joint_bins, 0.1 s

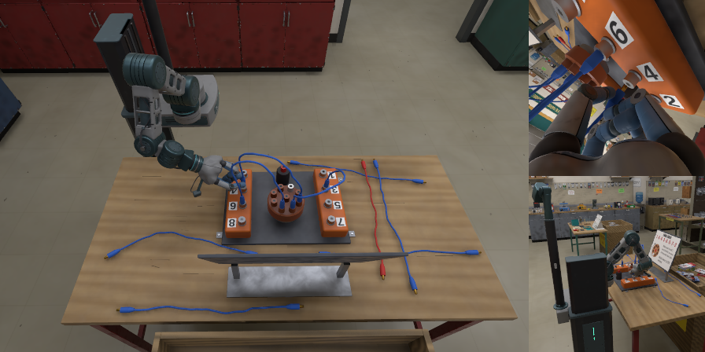R joints 84 17 36 126 -61 19 -172, 299 -468 127, 84 -1 -55, -1 100 -3, 10, tips 0 -16 159, -15 0 130, 0 13 156, 23 0 97. Torso joints 571. Base. Camera 365 -1137 990, 2 62 -78, 100 -3 0

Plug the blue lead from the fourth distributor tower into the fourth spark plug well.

128 128 130 128 129 127 126 0 128 128 128 128 128 128 128 128 128 128 128 128 128 128 128 128
